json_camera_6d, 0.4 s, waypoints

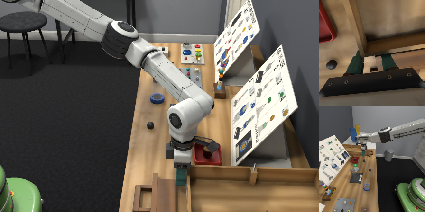R 65 212 1166, -1 83 56, -4 56 -83, 43. Base. Camera 1652, 1 -83 -56
{"arm": {"position": [0.065, 0.212, 1.166], "rotation": [0.999, 0.032, -0.024, -0.037, 0.557, -0.829], "gripper": 0.043}, "base": [0.000, 0.000, 0.000]}

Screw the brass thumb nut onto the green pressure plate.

{"arm": {"position": [0.066, 0.224, 1.175], "rotation": [0.999, 0.026, -0.021, -0.032, 0.558, -0.829], "gripper": 0.043}, "base": [0.000, 0.000, 0.000]}
